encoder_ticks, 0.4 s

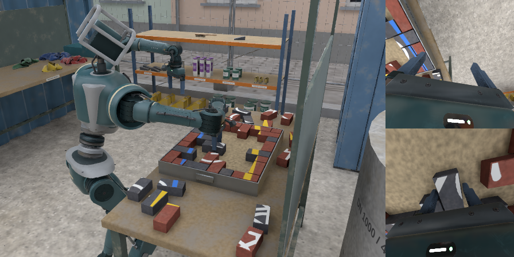R joints 82 51 -92 99 -97 83 108, 470 -248 64, 0 -1 -100, -86 -51 1, 60. L joints 120 28 -110 91 -64 85 -122, 472 112 254, 0 0 -100, 0 100 0, 110. Torso joints 368. Base. Camera -469 -1368 811, 53 74 -41, 81 -58 0
2976,2626,1007,3172,949,2996,3278,60,3414,2363,800,3088,1323,3017,660,110,368,0,0,2048

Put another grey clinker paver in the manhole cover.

3049,2733,1021,3231,1006,3056,3285,68,3415,2362,801,3088,1324,3019,661,110,367,0,0,2048
